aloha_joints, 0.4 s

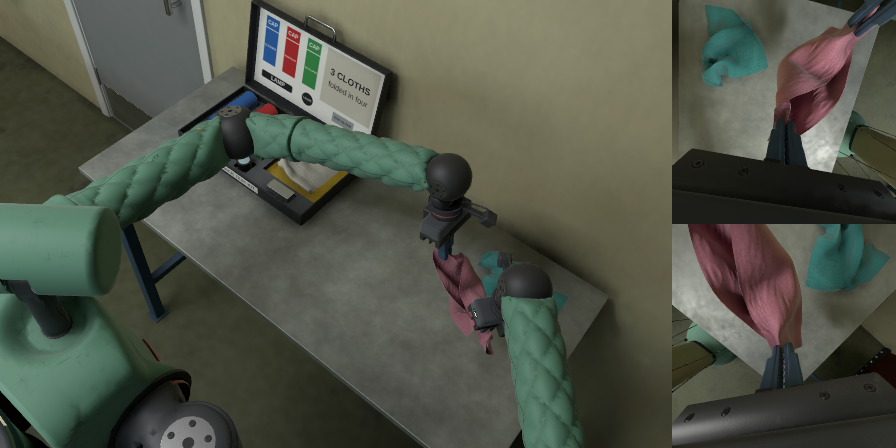R joints 93 80 -86 121 97 -84 -12, 636 -443 230, 12 17 -98, 80 -61 -1, 4. L joints 84 2 -73 88 84 -96 -8, 710 -289 256, 0 -17 -98, -100 3 0, 2. Torso joints 667. Base. Camera -34 -569 1317, 49 37 -79, 64 -77 3
[1.474, 0.040, -1.281, 1.531, 1.474, -1.672, -0.141, 0.02, 1.622, 1.392, -1.494, 2.104, 1.686, -1.472, -0.205, 0.04, 0.667, 0.000, 0.000, 0.000]

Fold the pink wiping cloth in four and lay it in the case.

[1.511, 0.131, -1.237, 1.583, 1.539, -1.720, -0.209, 0.03, 1.707, 1.259, -1.487, 2.038, 1.763, -1.558, -0.334, 0.05, 0.667, 0.000, 0.000, 0.000]
